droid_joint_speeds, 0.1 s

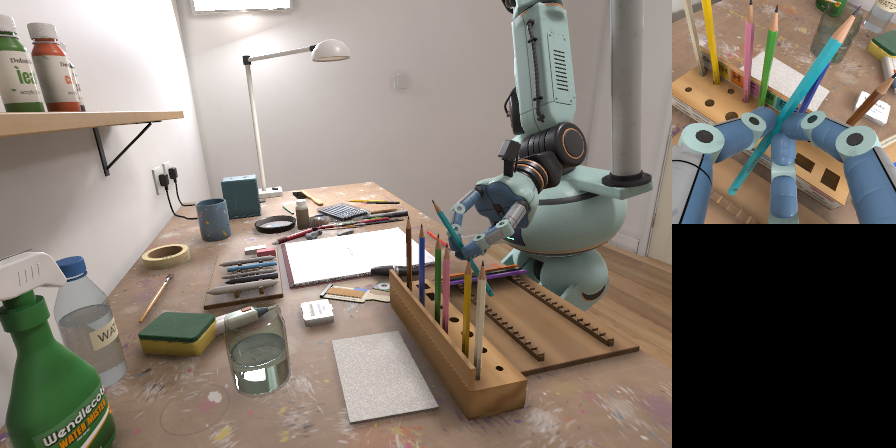R joints -55 35 118 40 -53 85, 413 454 125, 82 38 -42, 28 -92 -27, 4, tips 0 -15 149, 6 3 146, -7 3 146. Torso joints 194. Base. Camera 669 903 328, -16 -94 -30, -98 19 -7

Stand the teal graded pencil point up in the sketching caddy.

[-0.26, 0.78, -0.79, 0.67, -1.34, -0.78, 1.00, 0.000, 0.000, 0.000, 0.000, 0.000, 0.000, 0.000, 0.000, 0.000, 0.000, 0.000, 0.000, 0.00]
